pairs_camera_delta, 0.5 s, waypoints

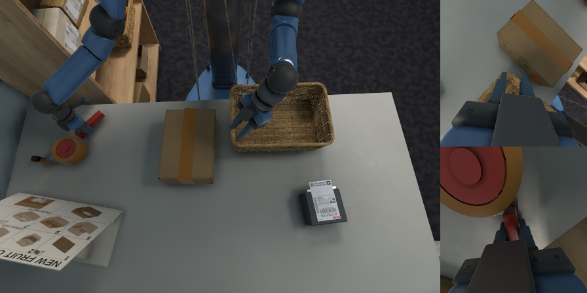R -545 -75 939, 3 29 96, -75 -62 21, 26. L 57 -51 737, -45 54 71, -54 -80 26, 30. Base. Camera 879, -3 -30 -95

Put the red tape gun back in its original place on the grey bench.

R: position x=-1 y=+1 z=-2 rotation rx=-1.4 ry=-10.0 rz=-31.1 grip=-26 | L: position x=+0 y=+0 z=+0 | base forward=+0 left=+0 turn_left=+0.0
